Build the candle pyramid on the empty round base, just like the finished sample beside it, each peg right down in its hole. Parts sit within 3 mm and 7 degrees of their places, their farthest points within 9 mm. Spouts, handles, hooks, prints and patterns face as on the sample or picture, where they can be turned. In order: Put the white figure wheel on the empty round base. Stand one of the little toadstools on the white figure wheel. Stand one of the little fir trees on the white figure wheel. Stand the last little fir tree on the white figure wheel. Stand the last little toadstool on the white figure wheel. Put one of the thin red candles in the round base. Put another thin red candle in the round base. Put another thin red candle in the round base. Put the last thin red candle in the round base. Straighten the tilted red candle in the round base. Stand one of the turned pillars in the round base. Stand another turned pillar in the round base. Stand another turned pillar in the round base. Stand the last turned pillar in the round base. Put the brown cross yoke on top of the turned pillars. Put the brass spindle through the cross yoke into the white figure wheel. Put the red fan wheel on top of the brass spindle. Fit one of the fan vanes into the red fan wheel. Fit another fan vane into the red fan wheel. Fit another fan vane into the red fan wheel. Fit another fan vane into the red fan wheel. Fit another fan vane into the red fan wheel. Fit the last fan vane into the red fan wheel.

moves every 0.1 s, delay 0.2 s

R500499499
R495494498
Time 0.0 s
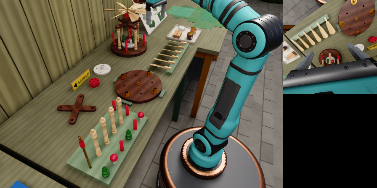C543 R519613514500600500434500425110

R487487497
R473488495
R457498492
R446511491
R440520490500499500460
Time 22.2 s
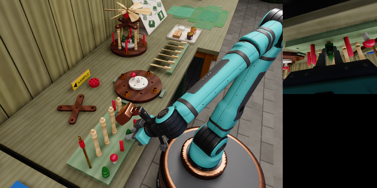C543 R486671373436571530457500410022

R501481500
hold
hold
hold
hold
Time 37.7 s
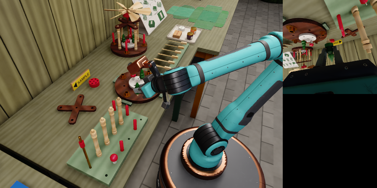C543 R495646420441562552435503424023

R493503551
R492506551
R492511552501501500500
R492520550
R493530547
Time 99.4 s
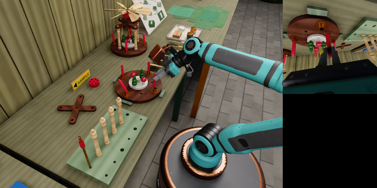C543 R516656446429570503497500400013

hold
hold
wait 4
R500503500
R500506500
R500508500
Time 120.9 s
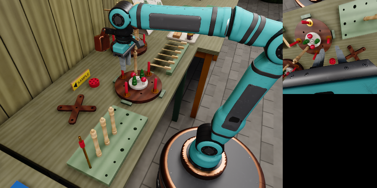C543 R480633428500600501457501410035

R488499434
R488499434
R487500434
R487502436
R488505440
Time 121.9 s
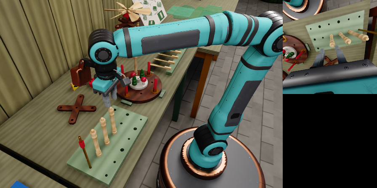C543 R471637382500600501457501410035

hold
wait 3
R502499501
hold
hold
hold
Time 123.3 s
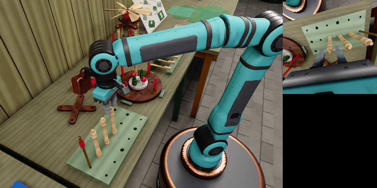C543 R471646381500600500457500410035

hold
R501500500
hold
R501499500500500500474
hold
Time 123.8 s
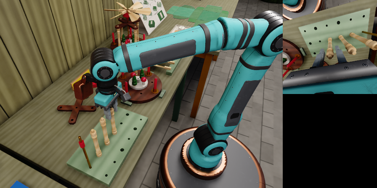C543 R471649381500600500457500410035

hold
hold
R501493500
R501483500
R501476500
R502474500
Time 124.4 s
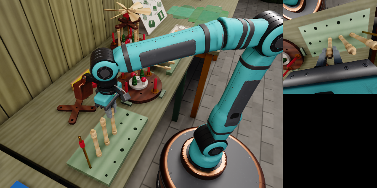C543 R471648381500600500457500410020

R502479500
hold
hold
hold
hold
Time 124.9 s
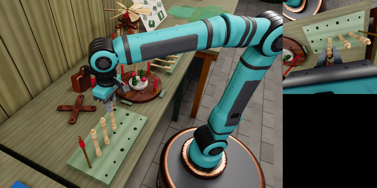C543 R471640381500600500457500410020

R507491512
R514484526
R523482544
R529486554
R532490560
R533492562
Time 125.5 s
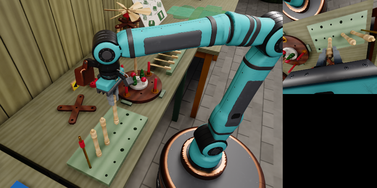C543 R476636391500600500457500410020

R533493563
R532493563
R532493562
R533493562
R533494562
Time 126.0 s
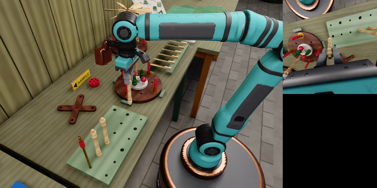C543 R489633417500600499457499410020

R532494563
R532493563
R532493562
R532496561
R530502558
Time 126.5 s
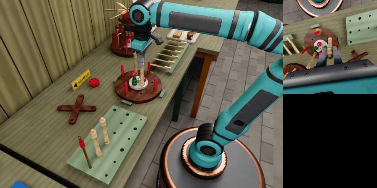C543 R503630444499600499457499410020

R525516548
R519529536
R511537521
R506536510
R502524503
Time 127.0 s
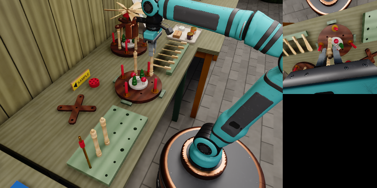C543 R514636465500600499457499410020

R501512500
hold
hold
hold
hold
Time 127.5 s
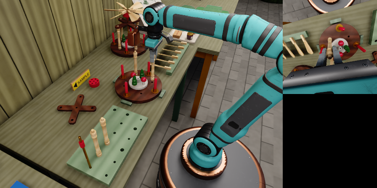C543 R514644467500600500457500410020

hold
R500499499
R500499498
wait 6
R501503500
R501507500
R500510500
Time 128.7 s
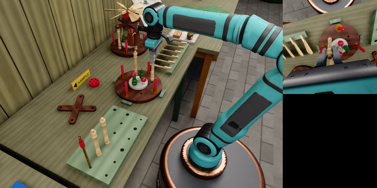C543 R514644467500600500457500410020

R500512500
R500514500
R501516499
R501514499
hold
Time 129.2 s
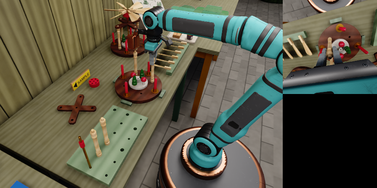C543 R514649467500600500457500410020

hold
hold
R501502500
R501500500500500500510
R501499500
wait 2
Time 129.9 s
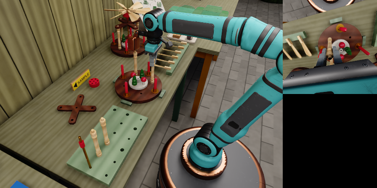C543 R514651467500600500457500410030

R501496499
R500485499
R500473499
R500464499
R500463497
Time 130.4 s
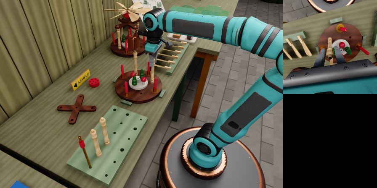C543 R514648467500600500457500410030

R495469487
R488477473
R481486458
R475491448
R473495443
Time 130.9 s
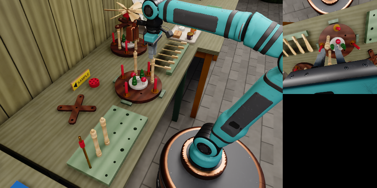C543 R512635461500600500457500410030

R472497441499500500505
R472499440
R471499440
R471500440
R471499440
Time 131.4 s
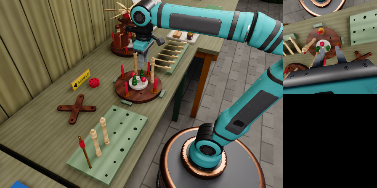C543 R499633437500600501457501410035

R471499440
R471499440
R471499440
R472499440
R472499440
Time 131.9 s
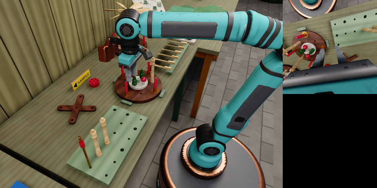C543 R487633412500600501457501410035

R472499440
R471500441
R471501441
R472503443
R475505447
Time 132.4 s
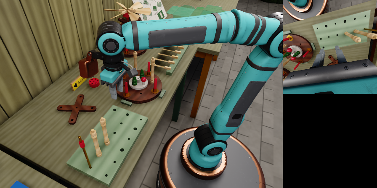C543 R474633387500600501457501410035

R481510459
R488514473
R494511487
hold
hold
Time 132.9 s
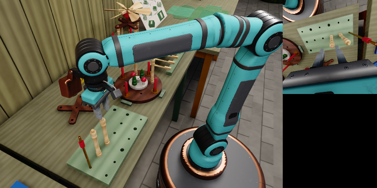C543 R465637368500600500457501410035

hold
R502499500
hold
hold
R502499500
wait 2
R502512500
R502524501
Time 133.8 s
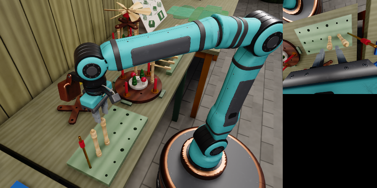C543 R464638367500600500457500410035

R502531501
R501526500
R502518500
R502510500
hold
